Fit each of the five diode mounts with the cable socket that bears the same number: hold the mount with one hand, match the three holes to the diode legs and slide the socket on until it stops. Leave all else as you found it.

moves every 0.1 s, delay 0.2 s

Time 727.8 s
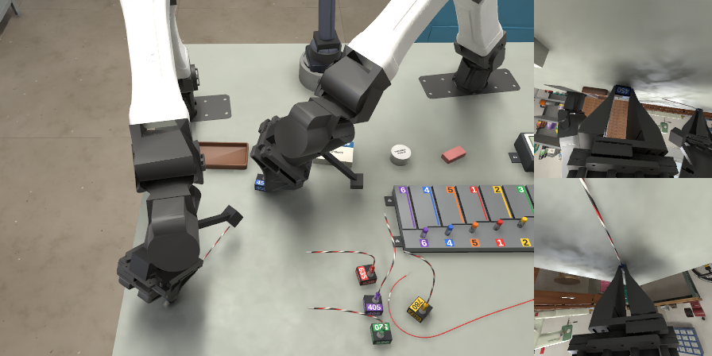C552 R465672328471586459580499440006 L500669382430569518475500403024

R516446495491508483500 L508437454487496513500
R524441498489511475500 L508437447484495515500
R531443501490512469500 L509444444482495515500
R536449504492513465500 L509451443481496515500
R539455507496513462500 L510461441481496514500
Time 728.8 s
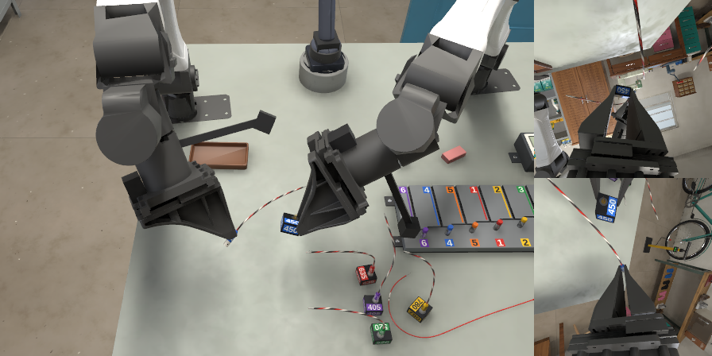C552 R492632332535580451525442423006 L512636337412544480496453412024

R537498497508503479500 L502499481493500504500
R533507494504502490500
R526514494 L499499495
R518514497
R510511498
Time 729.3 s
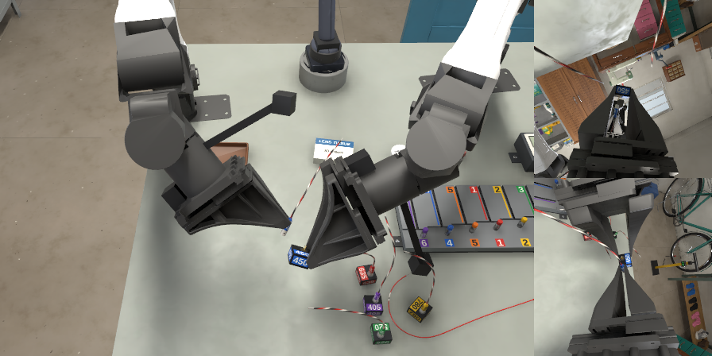C552 R509627332559567456499446416006 L514634326410534473503442418024

hold
hold
hold
hold
hold
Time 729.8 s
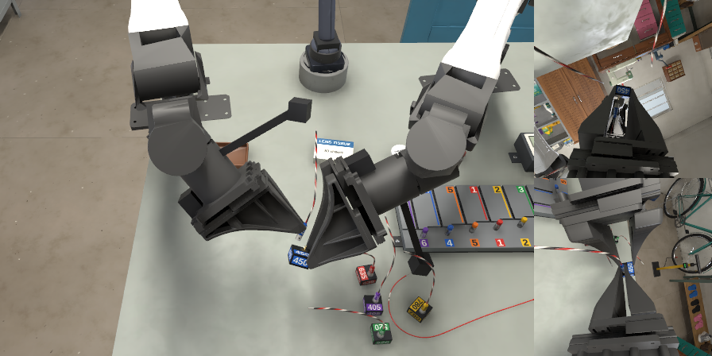C552 R512629331560567456499446416006 L514634326410534473503442418024

hold
R502504499502501498500 L496496499499502502500
R502501500503501497500 L494493502499503504500
R503499501503501496500 L494490502500503505500
R504497502502500496500 L494489503500503505500
R503497502502500497500 L496492503
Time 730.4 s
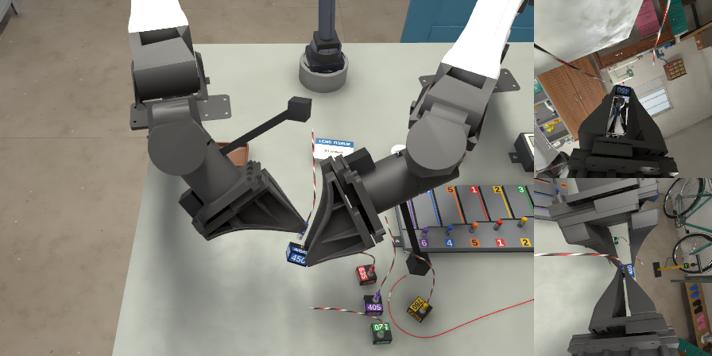C552 R512628331561566457497447415006 L512633327409532475502443418024

R503497502 L497492501499502503500
R502498501501500498500
hold
hold
R502498501
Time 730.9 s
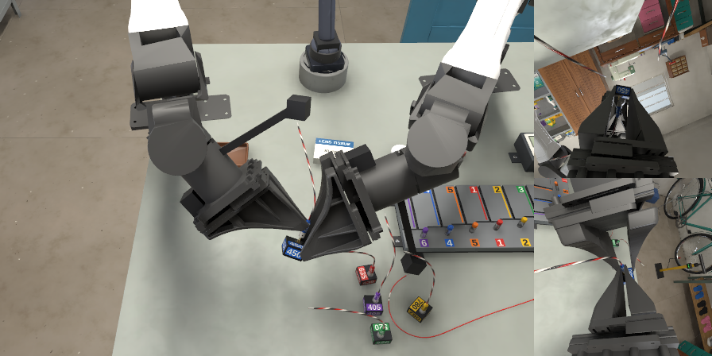C552 R513627331562566457495449414006 L512632328407530478502444417024

hold
hold
hold
R500499500498499501500 L498493499496502501500
R499500500496498502500 L498494499493503500500
R498500499496498503500 L498494499493503500500
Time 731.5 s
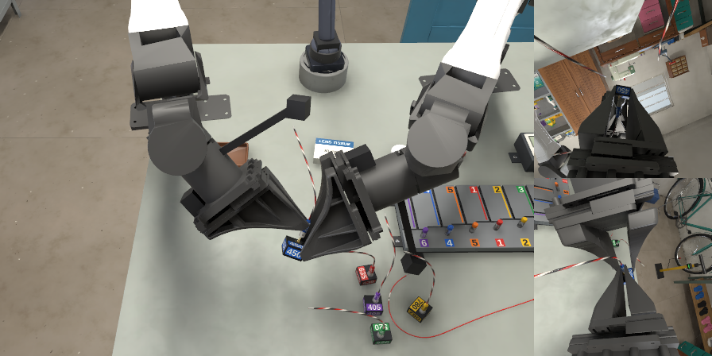C552 R513627331562566458496449414006 L512632328407530478502444417024

L500495498495502500500
R499499499498499502500
hold
hold
hold
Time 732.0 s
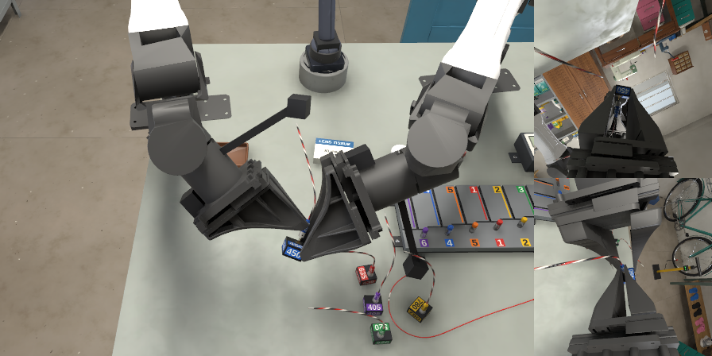C552 R513628331562566457499446416006 L512632327407530478499439421024

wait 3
R499499499498500501500 L498496501497502501500
hold
R499499498498500502500 L499496500497502500500
R498500498 L499496501497502500500
R495503497499501503500 L499491501496502502500
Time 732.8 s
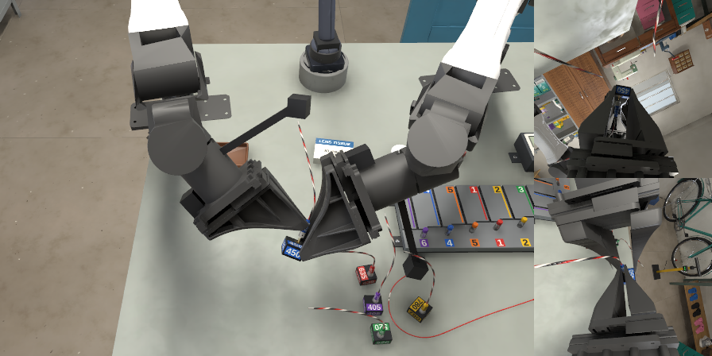C552 R513628331562566457499446416006 L511631327407530478498438422024

R494506497500502504500 L497486502496503503500
R493508496499502505500 L496485503495503503500
R493509496 L497483502495503503500
R492509495502504503500 L496482503497503504500
R491510494504507502500 L496481504499502504500
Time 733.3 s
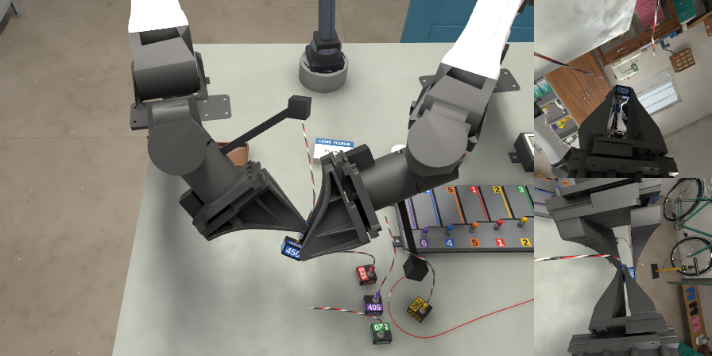C552 R512628331560567456501444417006 L511631327407530479497436423024

R490512494503506504500 L496478504497503505500
R490513494 L496475503493504504500
R489513494501504506500
hold
hold
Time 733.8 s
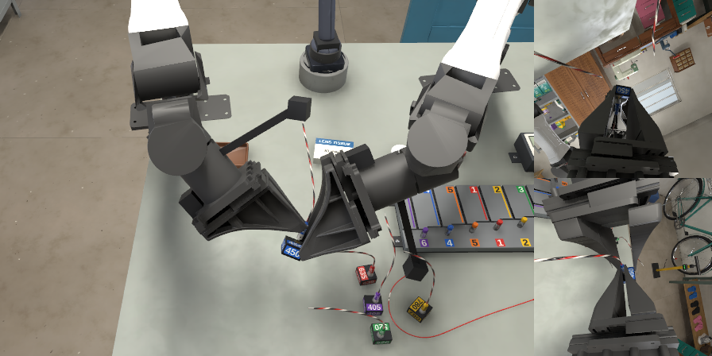C552 R512628331560567456499446416006 L511631327407529479497436423024

L496475503494504505500
hold
L494475505
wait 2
R489514491502506504500 L497477499496501505500
R488516488503507503500 L497477496498500506500
R482523485504510505500 L494468499496501508500
R475532483505513509500 L491456502493504509500
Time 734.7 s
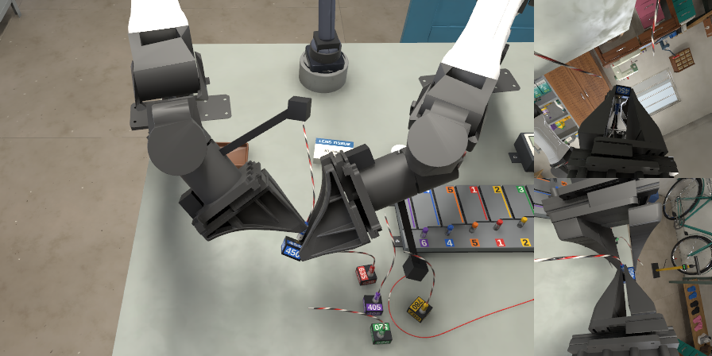C552 R512628330560567456498445416006 L512631327407529478499437422024

R466542482507516513500 L491444505489507511500
R459550481508518516500 L489435510487509512500
R459551483508517516500 L489434511486510512500
L489434511
R460550483509517516500
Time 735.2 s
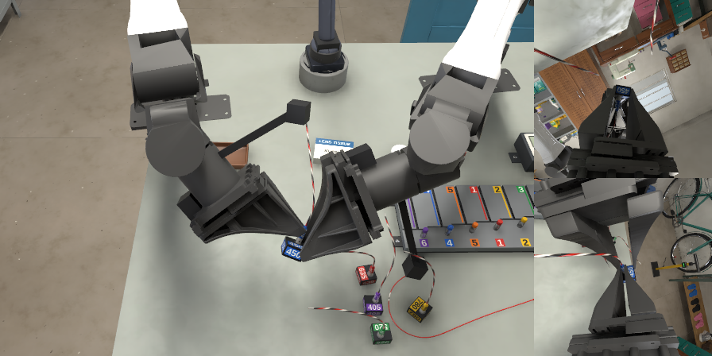C552 R511629329559567454496446416006 L511629327407528477501438421024

R462548484509516516500 L489437511487509512500
R472536488506512512500 L492452507490507509500
R482524491504508507500 L495467504493505506500
R484521491504507506500 L494469504494504506500
R484522491
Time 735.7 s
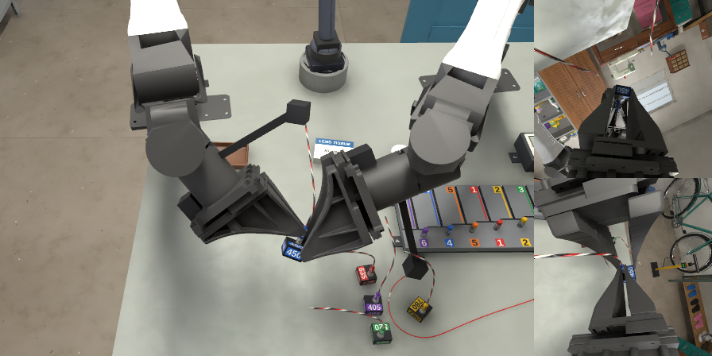C552 R511628329559566454496445416006 L512630326407528477502439421024

hold
hold
R496505497501502502500 L498488500497501502500
R505491502498497497500 L501505498501499499500
R506490502498497497500 L501506498
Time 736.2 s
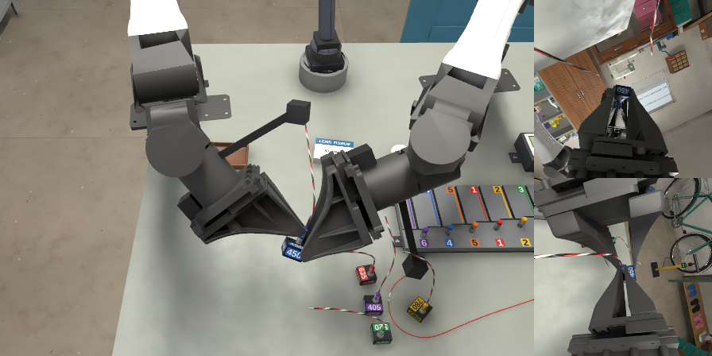C552 R512628329560566454496445416006 L511630326407528477502439420024

R504492501498498498500 L499504500
R501496499499500499500 L499500499500500500500
R498499498499501500500 L499496499499500501500
L499495499
hold
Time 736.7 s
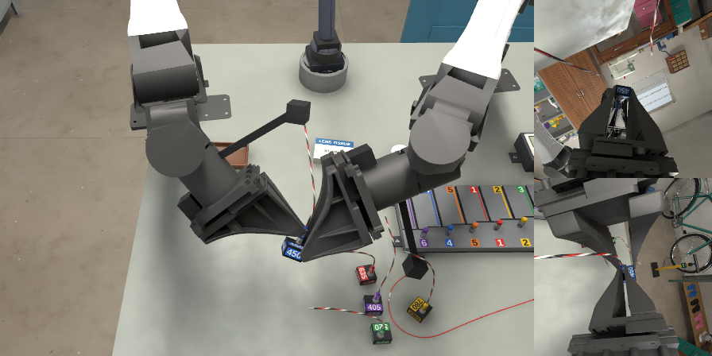C552 R512628329560565454496445416006 L511630327407528477501439420024

hold
R499499499499500500510
R499499499499500500505
hold
hold
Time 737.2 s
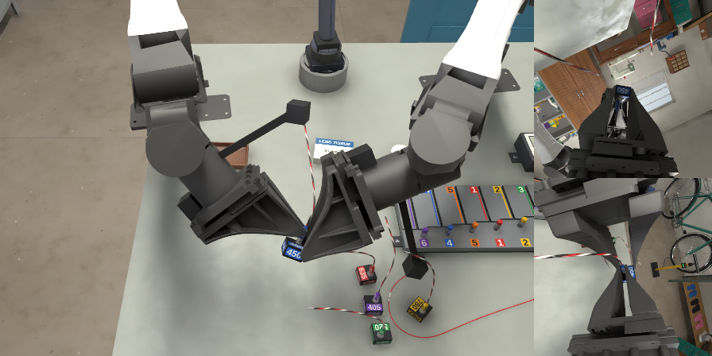C552 R512628329560565454496445416015 L511630327407528477502440420024

R497493501
R492483504497500499500
R487476509496498501500 L499496500
R483474512493496504500
R481479513490492511500 L498502501503498500500
R480487511485487519500 L496510503510494498500
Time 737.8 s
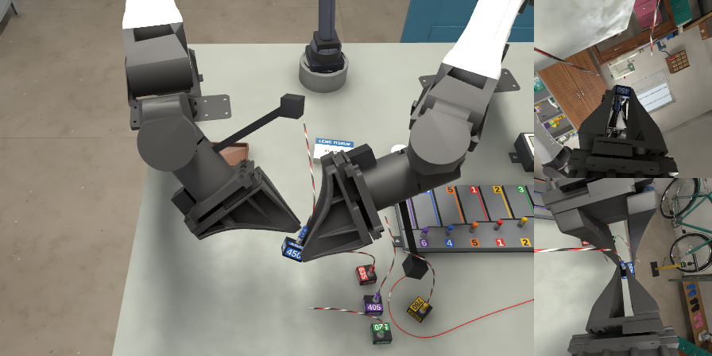C552 R509626331560566454497445417011 L511630327407528477501439420024

R481495509482482527500 L496520505518489495500
R483503507482479529500 L496528506524484493500
R483508506483477531500 L496536505527480492500
R482511504485476532500 L497543506529477491500
R482513504488475532500 L498548506528475491500
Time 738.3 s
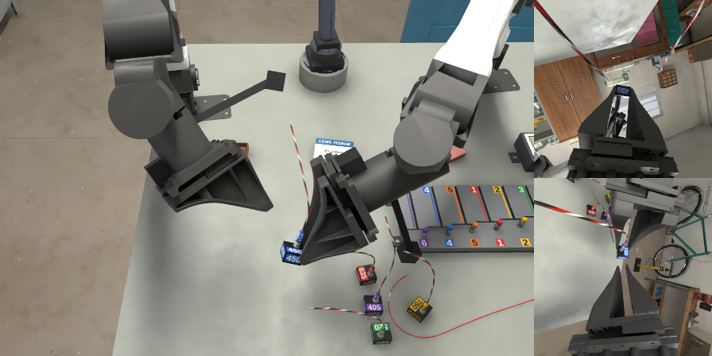C552 R501623336549573452536433435011 L511636329412538472510457410024

R482514504490474531500 L498551505525475491500
R483514504492473530514 L497549504521477492500
R483514505493472531500 L496545503516480494500
R483514505495471530531 L497537502511485496500
R484516505498472529500 L498529501506492497500
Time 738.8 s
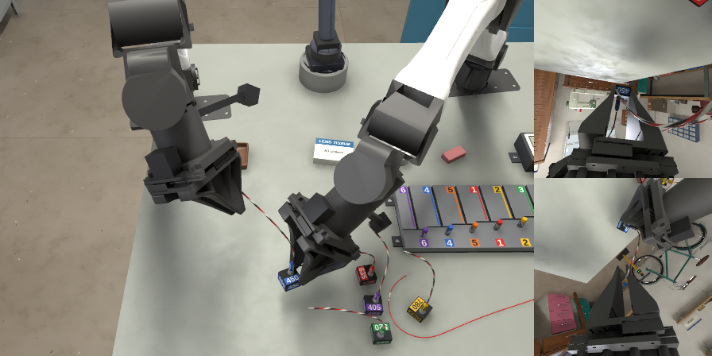C552 R492629338530582451586455476011 L510659331433564463544494410024

R486516505500476524500 L497520500
R489514506501481519500 L497513499
R492511505502487513500 L497510499500499501518
hold
hold
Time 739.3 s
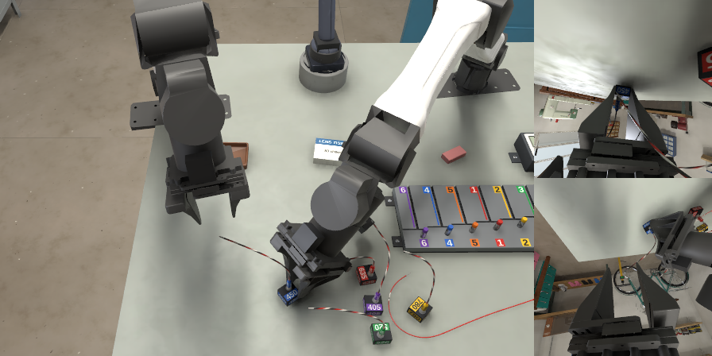C552 R485636340513588454598495518042 L510669332440570461555501417024

hold
L502504502
L506490502501499499500
L505473507500500500500
L502452512
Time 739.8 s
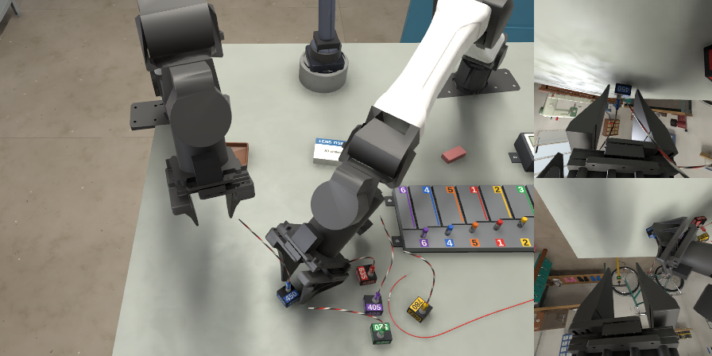C552 R484636340512588455597499523042 L510669331439569460556500417042

L499436518
R498507505 L493431528498499501500
L488433536
L487439541499499501500
L489447545
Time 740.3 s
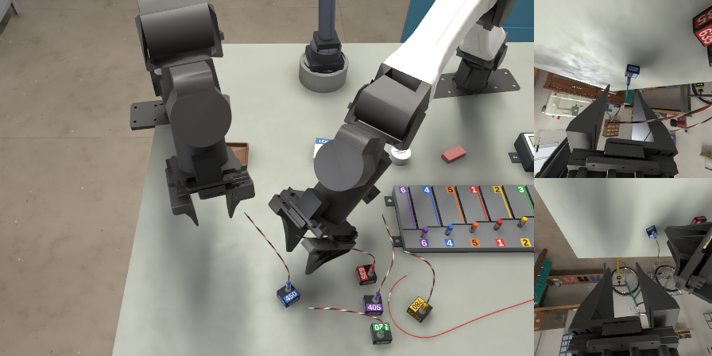C552 R484636340512588455597499523042 L511654339441571461556501417042

L491456546
L493464542499500501500
L495474533499500501500
L498485523
L501494513
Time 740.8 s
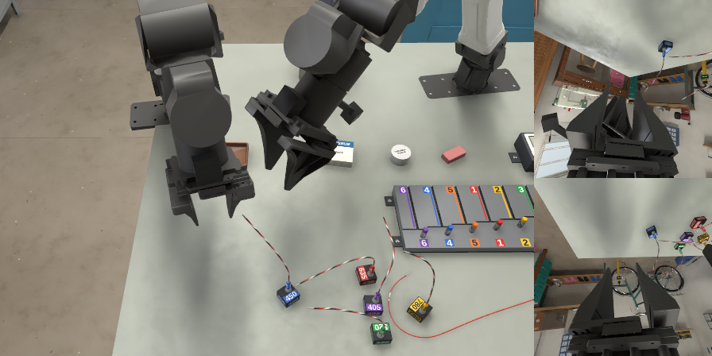C552 R484636340512588455597499523042 L504632359440569461555501417042

hold
hold
hold
hold
hold
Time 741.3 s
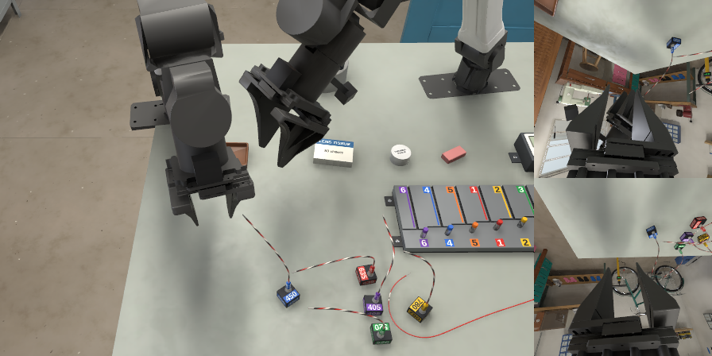C552 R484636340512589455597499523042 L502629364439569460555501417042

hold
hold
hold
hold
hold
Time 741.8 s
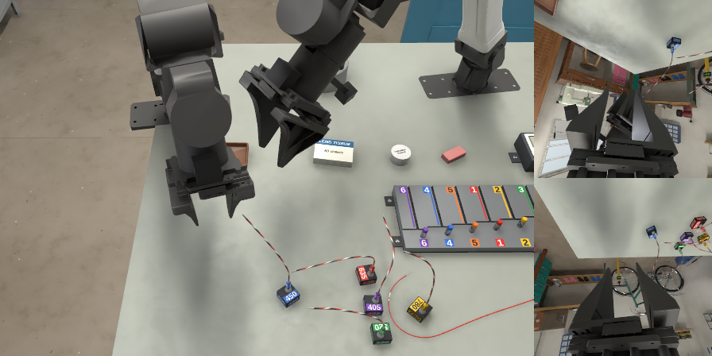C552 R484636340511589455597499523042 L502629364439569460555501417042

hold
hold
hold
hold
hold
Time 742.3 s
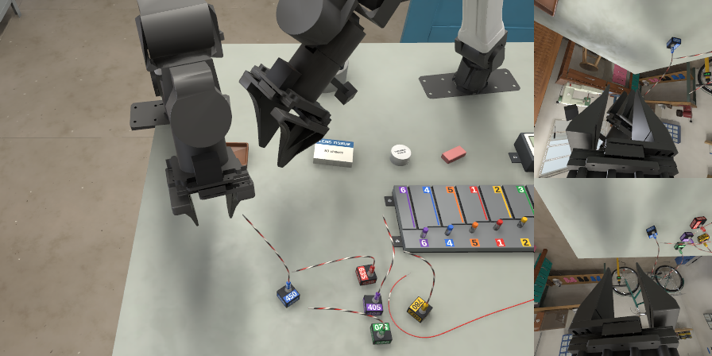C552 R484636340511589455597499523042 L502629364439569460555501417042

hold
hold
hold
hold
hold
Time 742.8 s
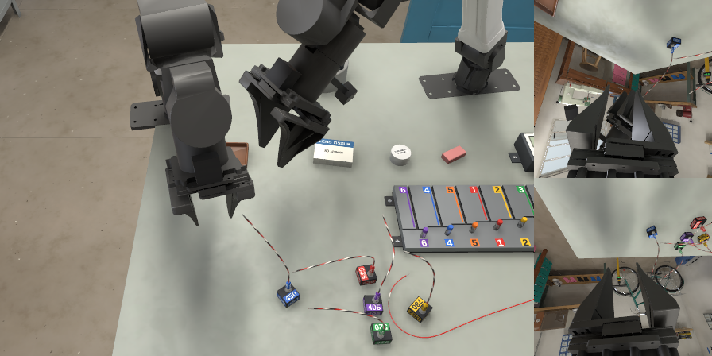C552 R484636340511589455597499523042 L502629364439569460555501417042

hold
hold
hold
hold
hold
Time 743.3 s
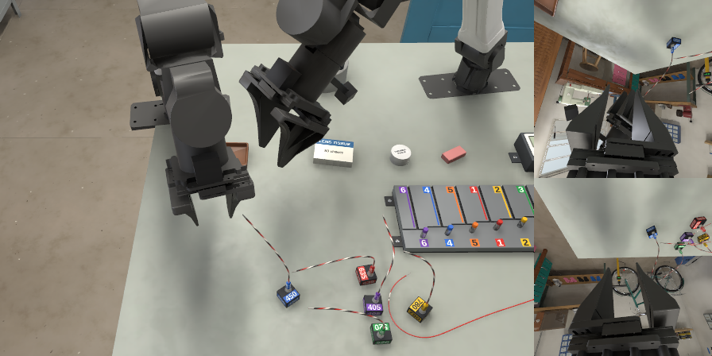C552 R484636340511589455597499523042 L502629364439569460555501417042

done
